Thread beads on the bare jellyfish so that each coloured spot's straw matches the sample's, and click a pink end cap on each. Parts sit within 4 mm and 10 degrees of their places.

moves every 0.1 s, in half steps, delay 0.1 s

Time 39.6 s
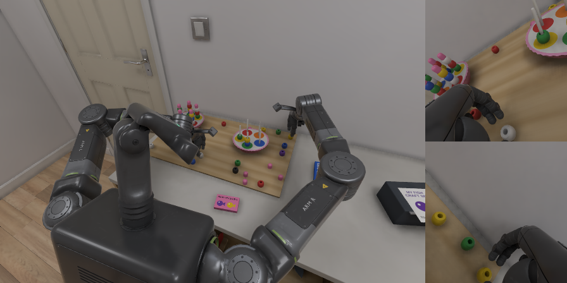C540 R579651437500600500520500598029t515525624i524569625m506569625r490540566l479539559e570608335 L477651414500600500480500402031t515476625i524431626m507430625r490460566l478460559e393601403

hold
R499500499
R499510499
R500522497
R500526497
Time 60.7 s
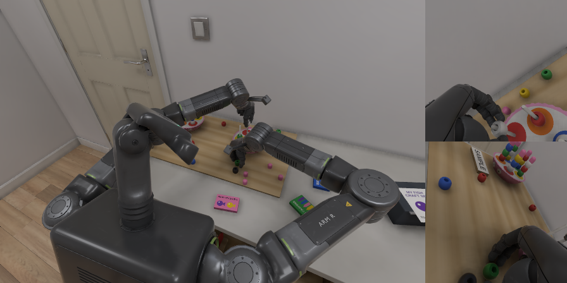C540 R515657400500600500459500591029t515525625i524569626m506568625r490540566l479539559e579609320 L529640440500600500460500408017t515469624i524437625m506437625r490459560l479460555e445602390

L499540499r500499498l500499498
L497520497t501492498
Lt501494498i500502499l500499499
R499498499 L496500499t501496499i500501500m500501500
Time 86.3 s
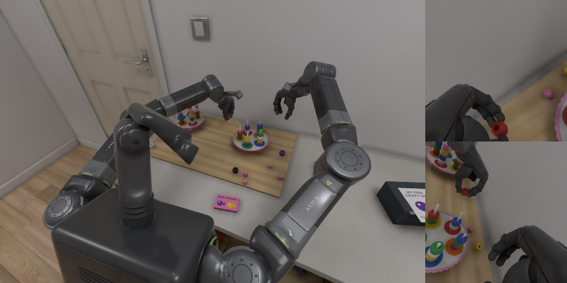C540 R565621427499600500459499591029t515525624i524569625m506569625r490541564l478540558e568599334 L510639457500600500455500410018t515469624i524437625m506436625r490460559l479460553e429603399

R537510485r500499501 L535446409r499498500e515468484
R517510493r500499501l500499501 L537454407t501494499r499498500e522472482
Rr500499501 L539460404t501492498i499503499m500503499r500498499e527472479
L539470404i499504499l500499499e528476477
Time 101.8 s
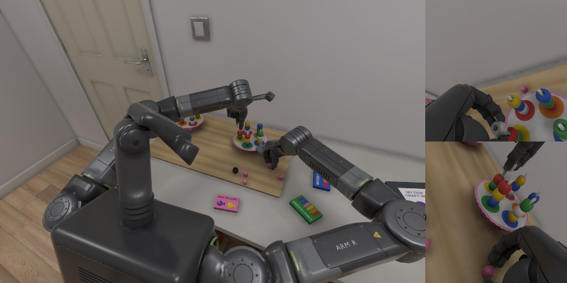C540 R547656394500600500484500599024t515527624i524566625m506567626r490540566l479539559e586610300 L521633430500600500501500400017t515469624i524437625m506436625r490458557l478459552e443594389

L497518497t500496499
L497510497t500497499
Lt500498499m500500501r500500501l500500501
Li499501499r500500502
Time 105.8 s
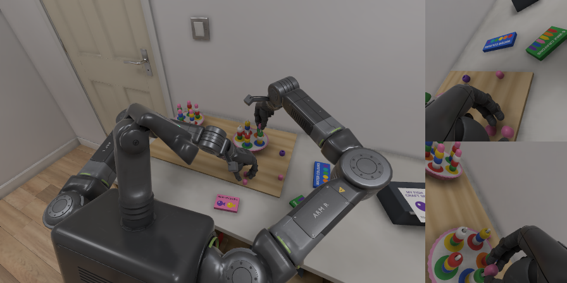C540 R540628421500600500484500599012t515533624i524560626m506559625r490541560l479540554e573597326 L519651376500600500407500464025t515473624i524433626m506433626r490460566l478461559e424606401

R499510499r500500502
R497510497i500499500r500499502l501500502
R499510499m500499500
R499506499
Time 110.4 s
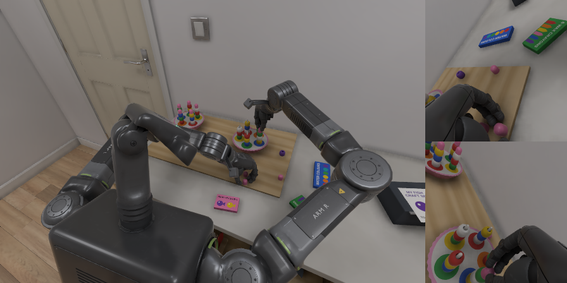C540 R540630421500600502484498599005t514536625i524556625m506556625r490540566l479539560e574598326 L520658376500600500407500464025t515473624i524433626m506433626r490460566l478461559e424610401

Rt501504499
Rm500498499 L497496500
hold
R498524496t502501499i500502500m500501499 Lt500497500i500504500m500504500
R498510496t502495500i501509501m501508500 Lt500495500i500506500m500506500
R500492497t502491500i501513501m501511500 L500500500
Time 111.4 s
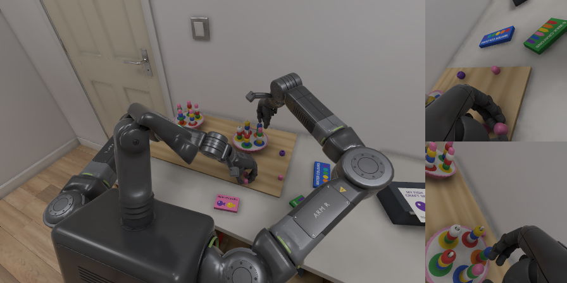C540 R544624420500600500489500599028t516526624i524569625m507568625r490540566l479539560e573596325 L520657376500600500407500464012t515467624i524440625m506441625r490460565l479461559e425609401

R550490461500534500500m499499500 L497476503t501490497i499506498m500504498r500500497l501500497
R544506456500538500500 L499452513t501495499i499504499m500501500r500500497e494472498
R534516453499538499500 L498432533t501497499l500500498
R525522450499538499500 L496420555t501498499i499503499m500499500r500499498l500499498
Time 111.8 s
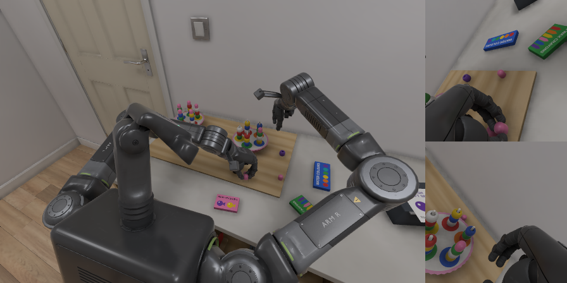C540 R555623411500600500516500599026t515526624i524567625m506567625r490540566l479539560e577593316 L520650378500600500407500464010t515466624i524440625m506442625r490460561l479461555e424606401

R518528449500538500500 L496428574l500499499
R515532447500538500500 L500440585t500498500r500498499
R509538444499538499500 L500448591r500499500l500500501
R501542442499538499500e510506471 L499454595t501496499i500504499m500501500e501494499
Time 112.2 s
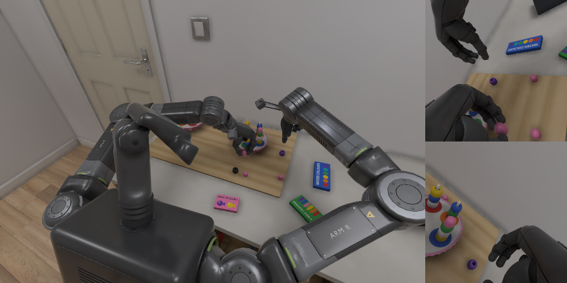C540 R559629400500600500544500590026t515526624i524567625m506567625r490540566l479539560e581595307 L520636395500600499407500464012t515467624i523440625m506441624r490459560l479460554e420601401

R492548440500538500500e508506475 L498462599e505492497
R486552437500538500500e509510478 L499468601i500503499
R476556439499536501500 L499478595
R470560444497532500500 L498486587t500497499
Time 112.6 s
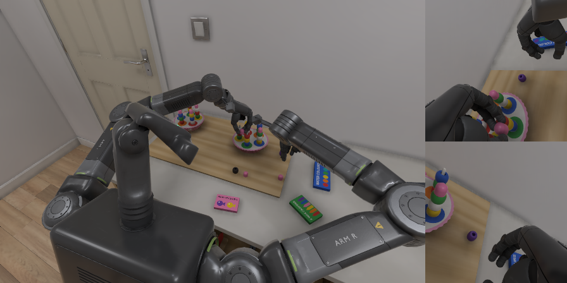C540 R558641386500600501567499574026t515526624i524567625m506567625r490540566l479539560e583597301 L520628417500600499407500464011t515467624i524440625m506442625r490459560l479460555e421600400

R473550461499522499500 L497496567
R479536476500512500500 L498502544t501496499
R488518489 L498500520503500500500t501495499
Li499504499r499500499l500500499
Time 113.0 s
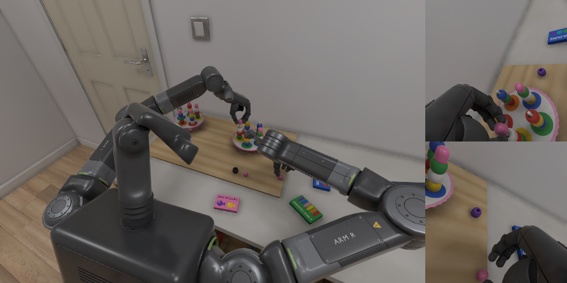C540 R553651379500600500577500563026t515526624i524567625m506567625r490540566l479539560e584600301 L520627430500600499407500464011t515467624i524440625m506442625r490459560l479460555e426601399

L497498497t501495499
Lr500499499
Lt501496499i499503499
Lt501497499
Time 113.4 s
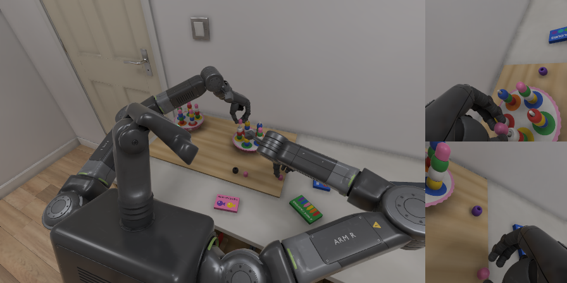C540 R553651379500600500577500563026t515526624i524567625m506567625r490540566l479539560e584600301 L520627431500600500407500464011t515467624i524440625m506442625r490458559l478460554e426601399

R497498500 L497498497r500500501
Ll501500501
L497498497
R499498499 Lt501495499
Li499504499r500500499
Ll500500499
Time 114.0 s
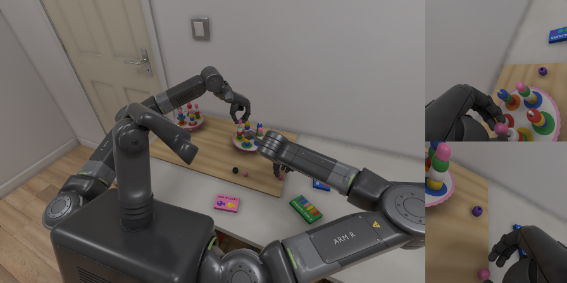C540 R553651379500600500577500564026t515526624i524567625m506567625r490540566l479539560e584600301 L520628430500600500407500464011t515467624i524440625m506442625r490458560l479460555e426601399

L497498500
L496498504t501496499
L496504504i500503499
L497512500t501497499
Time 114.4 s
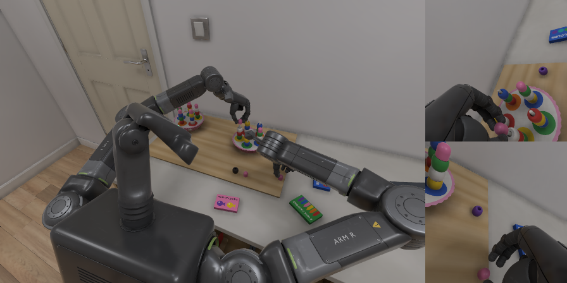C540 R553651379500600500577500564026t515526624i524567625m506567625r490540566l479539560e584600301 L520628431500600500407500464011t515467624i523440625m506442625r490458559l479460554e426601399

L497516497r500500501l500500501
L496514499m500500501
L497510500
L497508500t501496499m500501499
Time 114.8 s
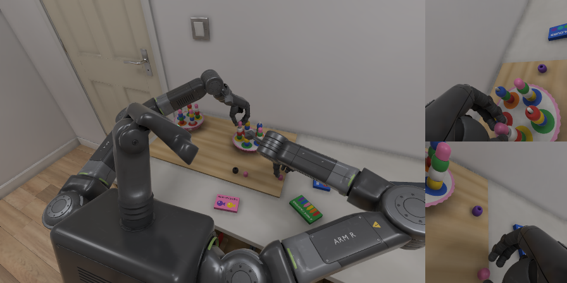C540 R553651379500600500577500564026t515526624i524567625m506567625r490540566l479539560e584600301 L520631431500600500407500464012t515467624i524440625m506442625r490458560l478460554e425603400

L497506497m500501499
Lt501497499
Lt501496499
L499498499i499504499
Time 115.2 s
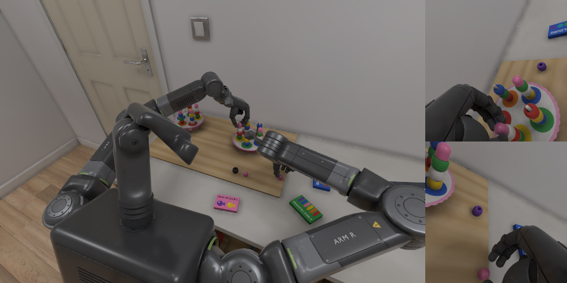C540 R553651379500600500577500564026t515526624i524567625m506567625r490540566l479539560e584600301 L520633431500600500407500464011t515467624i524440625m506442625r490458560l478460555e425604400

Lt501495499r500500499
Lt500497500i499502500
L497500497t500501500i501500500r500500501
Li500499500m500499500r500500501
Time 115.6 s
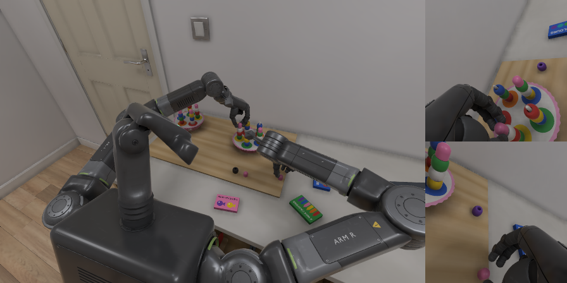C540 R553651379500600500577500564026t515526624i524567625m506567625r490540566l479539560e584600301 L520633431500600500407500464012t515467624i524440626m506442625r490458560l478460555e425604400

Lt500502500i500498500m500498500
L499488499t500502500i500498500m500497500
L500470497
L500466497i500498500m500497500r500500502l500500502
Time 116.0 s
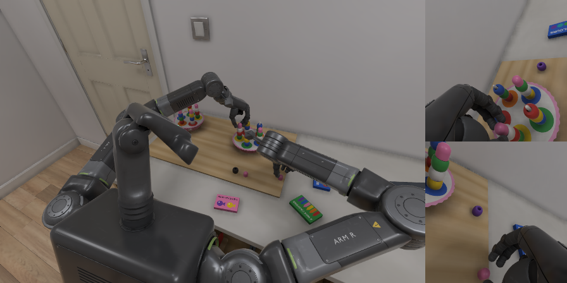C540 R553651379500600500577500564026t515526624i524567625m506567625r490540566l479539560e584600301 L520632431500600500407500464016t515469624i524438626m506440625r490458560l478460555e425604400

Lm500497500r500501503l501501503
L497496497r500502503
Lr500501503l500501502
Ll500500502
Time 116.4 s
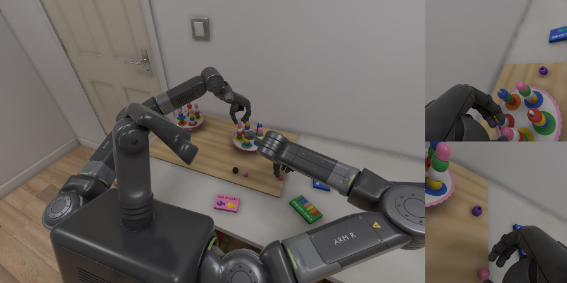C540 R553651379500600500577500564026t515526624i524567625m506567625r490540566l479539560e584600301 L520628431500600500407500464019t515470624i524436626m506437625r490459563l479461557e426602399

R499502499 Lt500496501i500506500m500504501r500500502l500500502
R499510499
R499516499 Lt500495500i500506500m500505500
R499518499 Lt500496500i499502500
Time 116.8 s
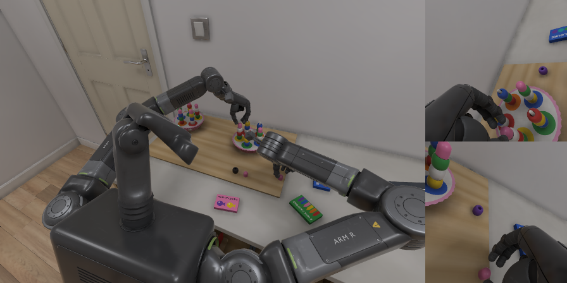C540 R553652379500600500577500564026t515526624i524567625m506567625r490540566l479539560e584601301 L520628431500600500407500464013t515468625i524441626m506439626r490460566l479461560e426602399

R499516499 L499500499t500492497i499505498m500504498r500500499l500500499
R497514500 Lt500498500i500501500m500502500r499500500l501500500
R496512499 L497502497t500496498i500503499m500502499
L496504499t501490497i499505498m500504498r500499498l500499498
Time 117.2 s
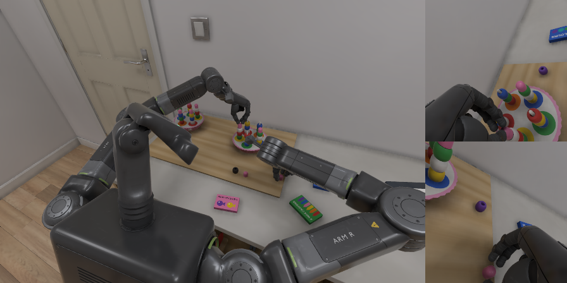C540 R553657379500600500577500563026t515526624i524567625m506567625r490540566l479539560e585603302 L520629431500600500407500464002t515461623i523445625m506443624r490460565l479461559e426602399

R499498499 L496510499t500501501i500499501m500501501r500500501l499500500
L499514499t500499500i500500501m500501500r501500500l500501500
L499522499t500499499i500501499r500500499l501500499
L499528499t500497499i499503499m500501500r500500497l501499498e497508503
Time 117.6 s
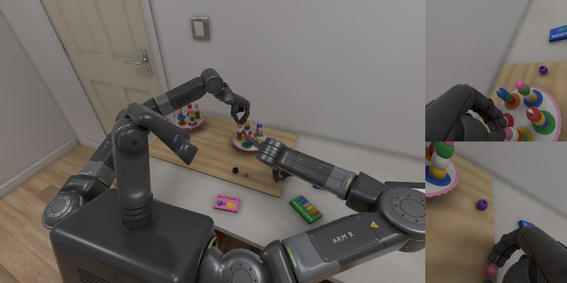C540 R553657379500600500577500564026t515526624i524567625m506567625r490540566l479539560e585603302 L520629431501600501407501464000t515459623i524445626m506445624r490460566l478461559e426603400

Re497494503 L499530499l501500497e497510503
L499532499r500500497l500500498
L499534499i500502499l500499498
Lr500499498
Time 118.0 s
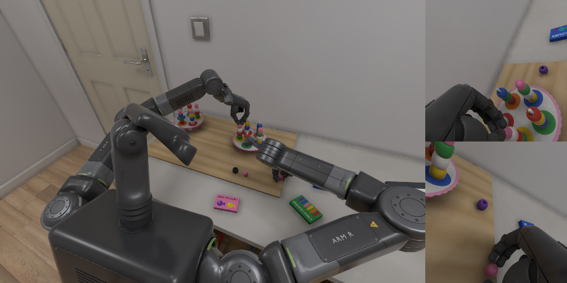C540 R553657379500600500577500564026t515526624i524567625m506567625r490540566l479539560e584602302 L520630431501600501407502464000t515459623i523447625m506445624r490460562l479461556e425603400

hold
Ll500500499
Lr500499499
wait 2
R500494500
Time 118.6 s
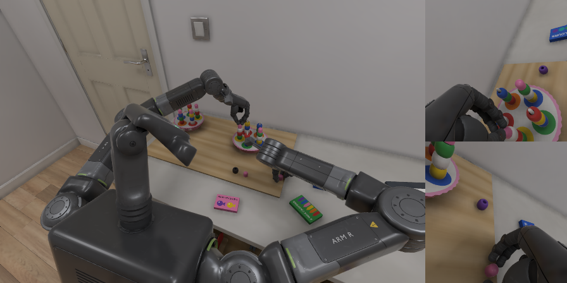C540 R553658379500600500577500564026t515526624i524567625m506567625r490540566l479539560e584602302 L520630431501600501407502464000t515460623i523447625m506445624r490458560l479460554e425603400

hold
hold
hold
R500500500t500505500i500496500m500496500 L499516499t500498500i499500500m500500501
L499500499t500504500i500495500m500495501r500500502l500500502
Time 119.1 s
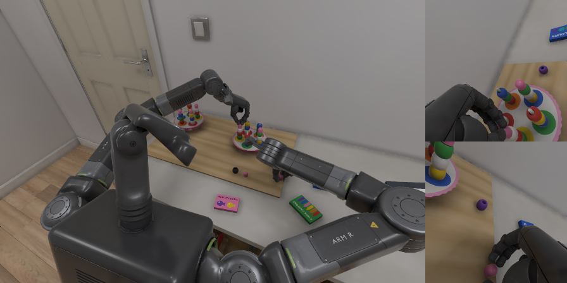C540 R553657379500600500577500564025t515527624i524567625m506567625r490540566l479539560e584602302 L520630431501600501407501464000t515459623i523447625m506445624r490458560l479460554e425603400

Rm500496500 L497484497t500511501i501489500m500490501r500502504
Rt500504500i500496500m500496500 L491470492t500513502i501488501m500489501
Rt500504499i500499500m500499500 L476464473t500511502r500501503l500500502
R496492499t501514496i499494499m500494498r500500498l500500498 L459468456t500505500r500500502
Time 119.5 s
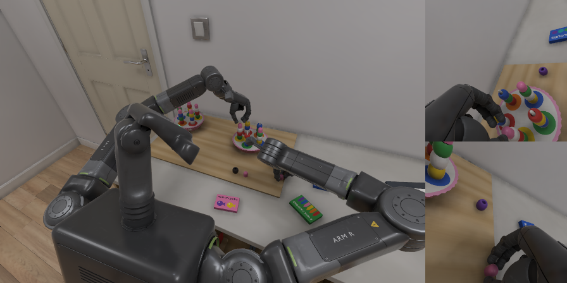C540 R553658379500600500577500563014t516532624i524562625m506561625r490540566l479539560e585602302 L520626430500600500407500464020t515470624i524436625m506435625r490460564l478460556e426601399

R496476502t502520493i499491497m500491496r500500497 L447478442t500502500l500500502e440486511
R495454506t501517494i499490497l500500497 L439486433r500500501e428484509
R491432519500502500500t501514495m500493497r500500497 L435490429l501501502e430492507
R485420535t501511496i498492498r500500497l501500498 L435492429e435496504
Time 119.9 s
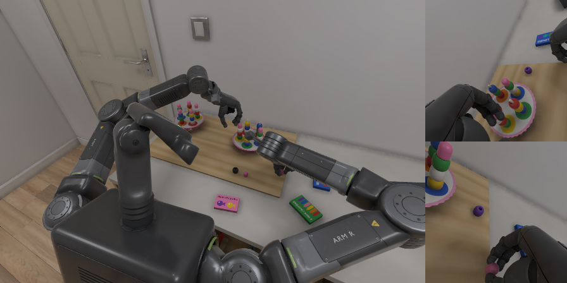C540 R553650380500600500577500563009t515537623i524561625m506560624r491540563l479539557e584600302 L508622417500600501407501464025t515473625i524434626m506434625r490460565l478460558e412598401

R480422549499502499500t502510497i498494498m499495498l501501498 L435496429
R474428563499504499500t502508498i499495499r499500497l500501498 L435500429
R470438573500504500500t502507498i499496499m500497499l500500498 L439504433
R469448577500504500500t501506498i499497499r500501497l500500498e452464570 L445504441
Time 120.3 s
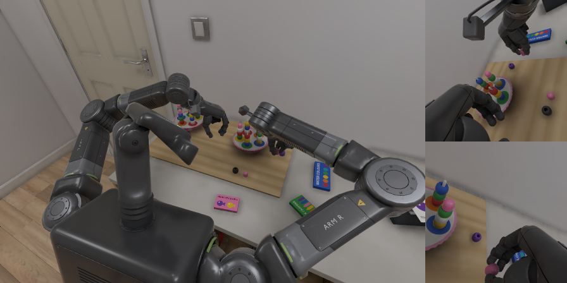C540 R548634392500600500579500561010t515535624i524561625m506559624r490540560l479540554e578591312 L494621401500600501407501464025t515473625i524434626m506434625r490460566l479461560e397597402

R467456583t501505499m500499500l500501498 L461508457
R464464586501504499500t501504499i500498499m500499500 L476508473
R466474590501506499500t501503499i500497499r499502499 L488506487
R465480591r499501500
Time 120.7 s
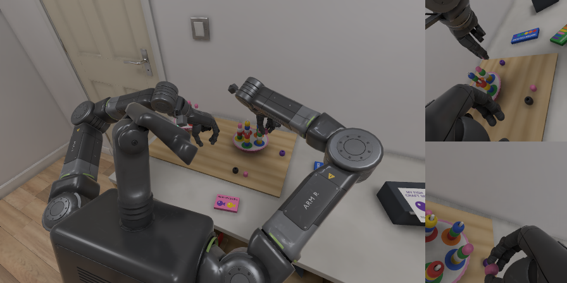C540 R541625411500600499581500559011t515535624i524561625m506560625r490541557l479541552e566585328 L486623393500600501407500464025t515473625i524434626m506434625r490460566l479461560e390597401

R465486591503504500500t500503499r500500501l500500501
R466494590503504500500e418502572
R468504584503504500500t501505499r500500501
R470514573503504500500r500501500
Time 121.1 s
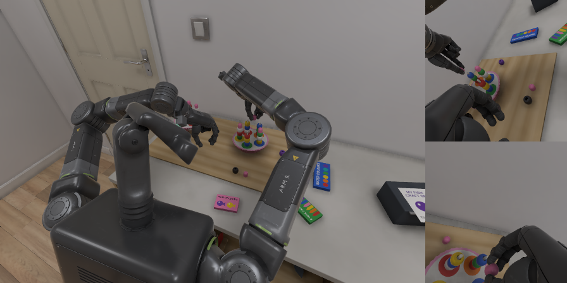C540 R533623431500600499583501557011t515534624i524561625m506560625r490542558l478541553e550584344 L486623393500600500407500464025t515473625i524434626m506434625r490460566l479461560e390597401

R482524548t501506499i499496499m500498499l500500499
R493524526501502499500t501505499
R501514508t501504499i499497499
Rt501503499m500499500l501500501
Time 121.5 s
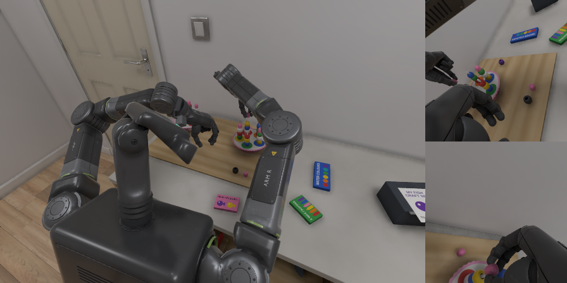C540 R530628441500600499584500555011t515535624i524561625m506560625r490542558l478541552e538588353 L486623393500600500407500464025t515473625i524434626m506434625r490460566l479461560e390597401

R500498497t500502499i500498499r500499501
Ri500499500r500499502l501499502
Ri500498500
Rt501504499
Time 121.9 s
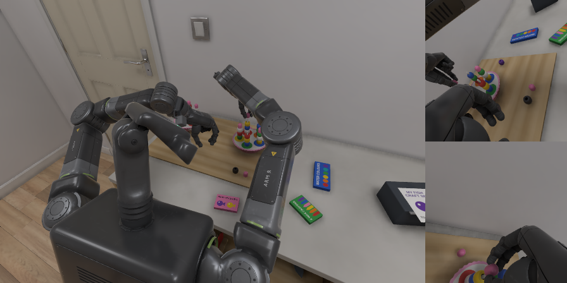C540 R530628441501600500584500555011t515534624i524561625m506560625r490542559l479540554e538589353 L486623393500600500407500464025t515473625i524434626m506434625r490460566l479461560e390597401

R501498496t501505499i499497499 L501500499
R501500496i499497499 L503500497
R501500496t501504499
Rt501503499
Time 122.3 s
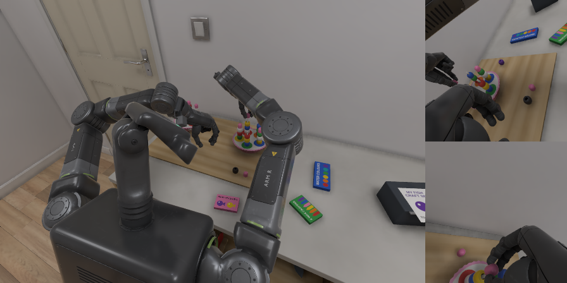C540 R530628441500600500584500555011t515534624i524561625m506560625r490541560l479540554e538589353 L486624393500600500407500464025t515473625i524434626m506434625r490460566l479461560e390597401

Rt501502500i500498500
Rl500500501
R500498494r500500501
R499498492t500502499m501500500
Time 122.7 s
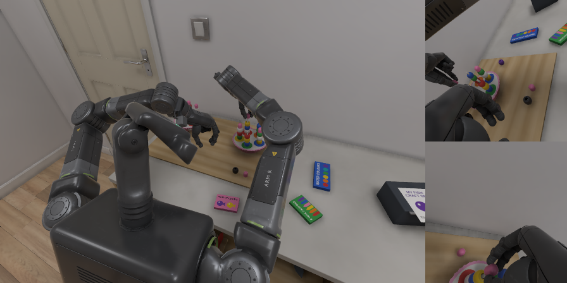C540 R530628441500600500584500555012t516534625i524561626m506560625r490541560l479540555e539589353 L486624393500600500407500464025t515473625i524434626m506434625r490460566l479461560e390597401

R498500493t500501499i499499499r500499502l500500501
R498508496l500500502
R500514497t500501500r500499502
R500512497t500504500i500498500m499499500
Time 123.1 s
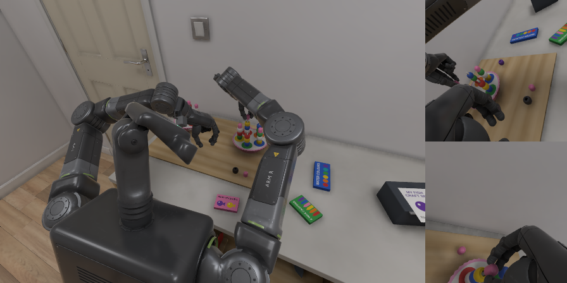C540 R530630440501600500584500555012t516533624i523561625m507560625r490541562l478540556e540589353 L486624393500600500407500464025t515473625i524434626m506434625r490460566l479461560e390597401

R500510497t500507498i500496499m499498499r500501499l501500499
R500510497r500500497l500501498
R500508497t501505499r500500497
Rt501503500i499498500r499501498l500500499
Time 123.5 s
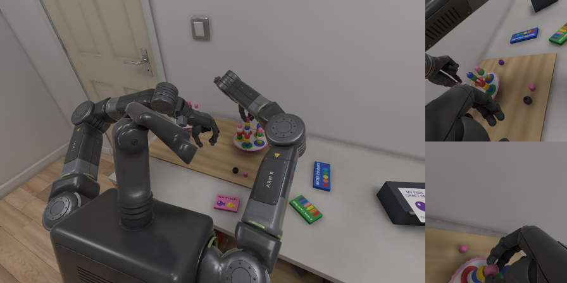C540 R530632440501600500584500555010t515535624i524560625m506560625r491541561l478541555e541590353 L486624393500600500407500464025t515473625i524434626m506434625r490460566l479461560e390597401

Rm500499500r499501500
Rt501503499
Rt501502499i500498499r500500502l501499501
Rt500501500i500499500m500499500r500500501
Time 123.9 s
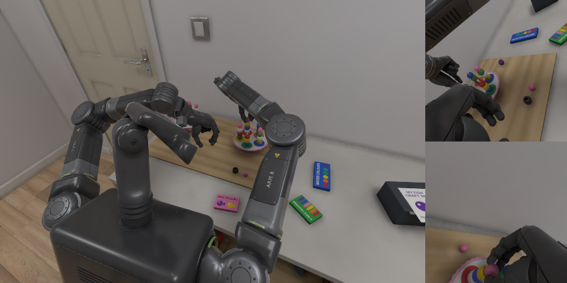C540 R530633440501600500584500555011t516534624i524561626m506560625r490541560l478540555e541591353 L486624393500600500407500464025t515473625i524434626m506434625r490460566l479461560e390597401

R500500497t500500501i500500501m500500499r500500499l500501500
Rt500499500i500501500m500501500l500501499
Rt500499500i500502500m500502500
R501490499t500498499i500503499m500503500
R501472499t500497500i500503500m500504500
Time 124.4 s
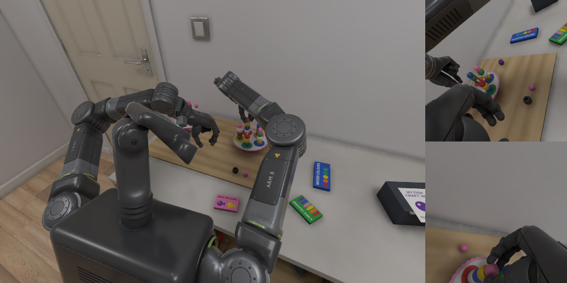C540 R530633440500600500584500555014t515532625i524563626m506561625r490541560l478541555e541591353 L486624393500600500407500464025t515473625i524434626m506434625r490460566l479461560e390597401

R499466499t500497500m500502500r500500502l500500502
R499480499r500499504
Ri500499500r500499505
Rr500499503l500500502
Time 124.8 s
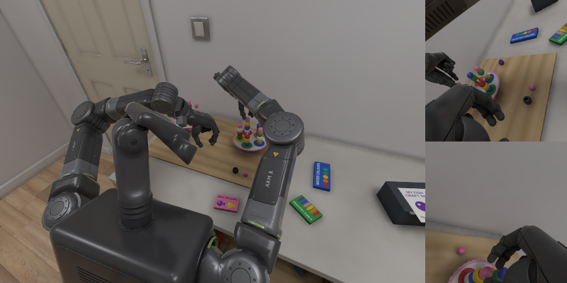C540 R530628440500600500584500555020t515530625i524565626m506564625r490540563l478541556e539589353 L486624393500600500407500464025t515473625i524434626m506434625r490460566l479461560e390597401

Rr500500502
Rt500506500i500493500m500496501l501498503
Rr500500501
Rt500506500i500493499m500495500
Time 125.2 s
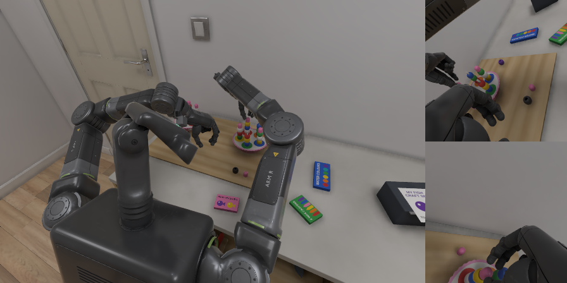C540 R530628440500600500584500555014t515532625i524561626m506562626r490540566l479539559e539589353 L486624393500600500407500464025t515473625i524434626m506434625r490460566l479461560e390597401

Rt500502499i500497499m500498499
Rt500507497i499495498m500496498r500500499l500500499
Rt500502500i500499500m500498500r500501500
Rt500503499i499499499m500498499
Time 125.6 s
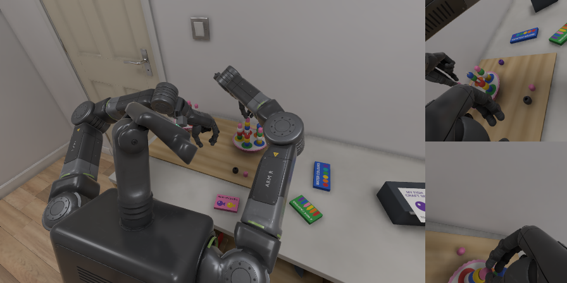C540 R530628440500600500584500555002t515539623i523554625m506557624r490540566l479539559e539589353 L486624393500600500407500464025t515473625i524434626m506434625r490460566l479461560e390597401

Rt501510497i499496499m500496498r500501498l500501498
Rt502519493i498491497m500492496r500500497l501500497
Rt501514494i499493497r500500497l501501497
R500500497t499493503i501503501m500503503r500499502l500500502
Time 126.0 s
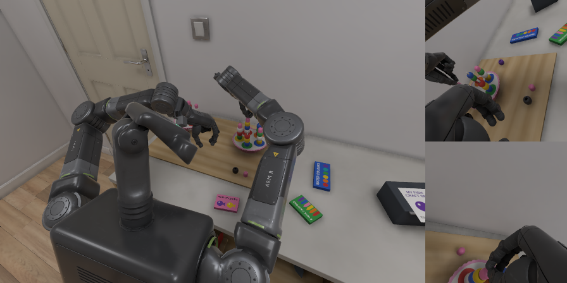C540 R530628440500600500584500555000t516546622i523553625m506553623r490541563l479539557e539589353 L486624393500600500407500464025t515473625i524434626m506434625r490460566l479461560e390597401

Rr500500502l500500502
Rm500503502r500500502
R501500499r500500501l500500501
R500502497
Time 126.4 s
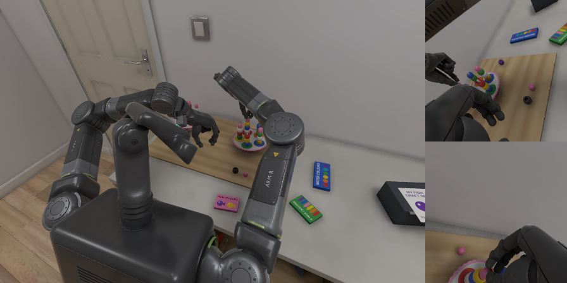C540 R530629440500600500584500555002t515538625i524556625m506556625r490540565l479539558e540589353 L486624393500600500407500464025t515473625i524434626m506434625r490460566l479461560e390597401

R500504497
R500508497
R500516497
R500520497m500499500
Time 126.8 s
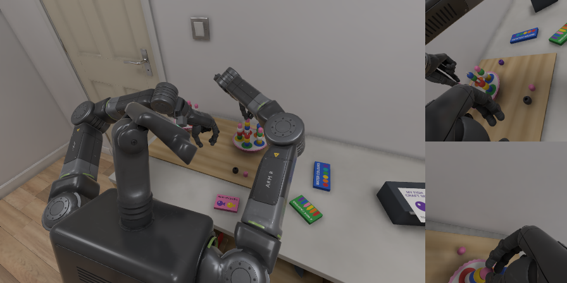C540 R530630440501600500584500555003t514538625i524556625m506557625r490540566l478539559e540590353 L486624393500600500407500464025t515473625i524434626m506434625r490460566l479461560e390597401

R501524499t501500499e503508500
R501528499499500501500
R500528500
Rt501502500
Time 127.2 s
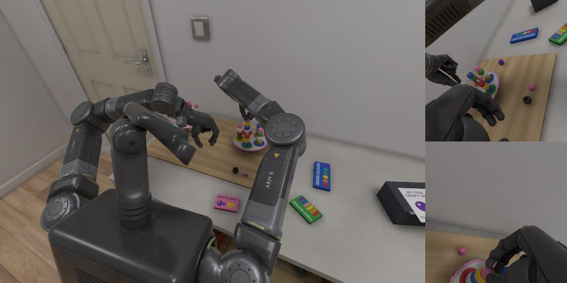C540 R530631440500600501584499555005t514536624i524556625m506556625r490540566l478539559e540590353 L486624393500600500407500464025t515473625i524434626m506434625r490460566l479461560e390597401

R500528497t501503499i499499499m500498499
Rt502507498i499497499m500496498r500500498l501500499
Rr500500497l501500497
Rr500500497
hold
R499530499r500501498
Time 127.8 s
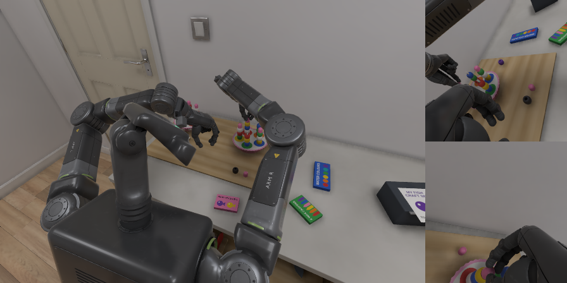C540 R530631440500600501584499555005t514536624i524556625m506556625r490540563l479539557e541590353 L486624393500600500407500464025t515473625i524434626m506434625r490460566l479461560e390598401

R499532499
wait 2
R500512497t501503499i500498499m500498499
R499492499t500501500i500500501m500500501
R500474503t500499500i500501500m500501500
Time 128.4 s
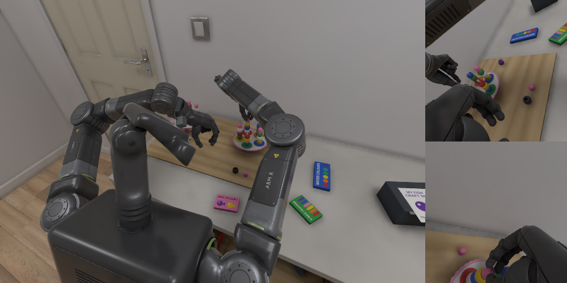C540 R530631440500600501584499555005t514536624i524556625m506556625r490541562l479539556e540590353 L486624393500600500407500464025t515473625i524434626m506434625r490460566l479461560e390598401

R502458507500498500500t500498500i500502500m500502500
R507460519501496499500t500497500i500505500m500505500r500500501
R512478535501496499500t501492500i500509500m500510500r500500502l500500502 L498496496
R516516546500496500500t501494501i500508501
